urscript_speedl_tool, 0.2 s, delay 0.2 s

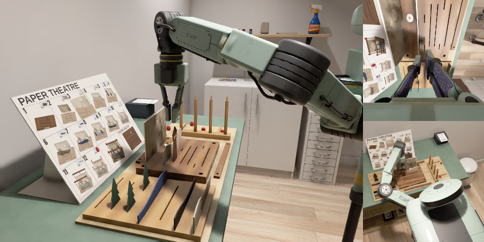R -28 229 759, 0 100 0, 96 0 -27, 10. Base. Camera 1229, 0 31 95, 100 0 0

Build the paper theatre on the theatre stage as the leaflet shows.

speedl(in_tool([-0.213, -0.043, 0.064, 0.00, 0.00, 0.00]), a=5)
rq_move(234)
set_base([0.000, 0.000, 0.00])
